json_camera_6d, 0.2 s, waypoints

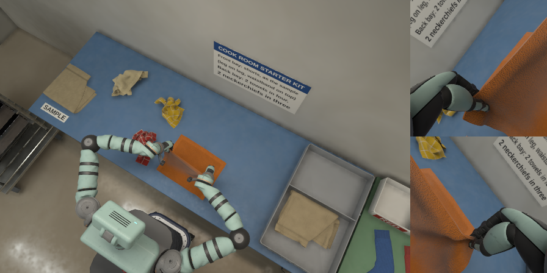R 20 203 1569, -2 40 91, 41 -83 37, 0, tips 12 34 104, 18 41 105, 4 35 101. L -198 78 1630, -2 40 92, -66 68 -31, 0, tips 13 -34 106, 19 -44 106, 3 -41 106. Base. Camera 1707, -2 -34 -94
{"right": {"position": [0.020, 0.203, 1.569], "rotation": [-0.911, -0.382, 0.153, 0.411, -0.831, 0.374], "gripper": 0.000, "thumb": [0.012, 0.034, 0.104], "index": [0.018, 0.041, 0.105], "middle": [0.004, 0.035, 0.101]}, "left": {"position": [-0.198, 0.078, 1.630], "rotation": [0.753, 0.609, -0.250, -0.658, 0.685, -0.313], "gripper": 0.000, "thumb": [0.013, -0.034, 0.106], "index": [0.019, -0.044, 0.106], "middle": [0.003, -0.041, 0.106]}, "base": [0.000, 0.000, 0.000]}

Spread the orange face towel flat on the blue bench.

{"right": {"position": [0.027, 0.196, 1.586], "rotation": [-0.904, -0.398, 0.155, 0.426, -0.819, 0.383], "gripper": 0.000, "thumb": [0.018, 0.066, 0.084], "index": [0.014, 0.016, 0.090], "middle": [0.004, 0.030, 0.098]}, "left": {"position": [-0.191, 0.071, 1.645], "rotation": [0.753, 0.606, -0.257, -0.658, 0.677, -0.330], "gripper": 0.000, "thumb": [0.018, -0.076, 0.082], "index": [0.014, -0.016, 0.090], "middle": [0.005, -0.027, 0.097]}, "base": [0.000, 0.000, 0.000]}
